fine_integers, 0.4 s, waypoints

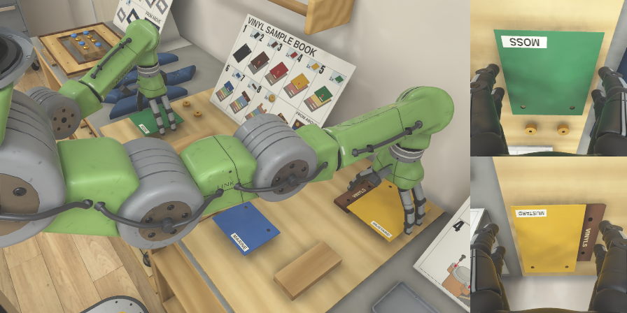R 702 -289 858, 5 0 -100, -1 100 0, 126, tips 18 -74 147, 18 74 146, -18 74 147, -18 -74 147. L 461 345 817, 1 0 -100, 0 100 0, 126, tips 18 74 147, 18 -74 147, -18 -74 147, -18 73 147. Base. Camera 120 -510 1447, 45 60 -66, 81 -59 2
70229,-28942,85756,-146,30930,-4,12610,1842,-7390,14667,1842,7367,14649,-1842,7413,14685,-1842,-7352,14682,46095,34511,81661,-70,31356,78,12610,1842,7389,14670,1842,-7359,14702,-1842,-7365,14697,-1842,7336,14700,0,0,0

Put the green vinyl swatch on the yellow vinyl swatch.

70107,-28945,83265,-148,30888,-8,12610,1842,-7388,14747,1842,7343,14664,-1842,7344,14660,-1842,-7385,14670,46047,34520,81604,-70,31356,67,11363,1842,6723,14744,1842,-6569,14834,-1842,-6574,14829,-1842,6565,14828,-1,-3,1
